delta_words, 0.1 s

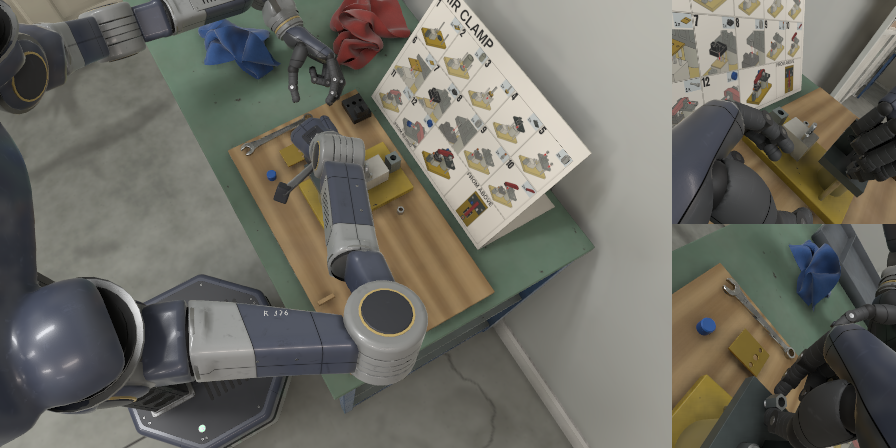R -51 928 503, 18 98 12, -58 0 81, 3, tips 15 35 125, 15 61 125, 7 43 74, -10 41 66, -21 39 59. L -63 910 633, -8 46 -88, -100 0 9, 51, tips 15 -14 124, 23 -79 125, 7 -80 126, -10 -40 65, -21 -39 59. Base. Camera 1049, -2 93 37, 100 2 0

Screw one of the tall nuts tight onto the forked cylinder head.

R right 0 cw 9 close 3t501509496i502486496m500500497r500500497l500501498 L right 0 close 1t500500500r500500500l500500500 B500500500
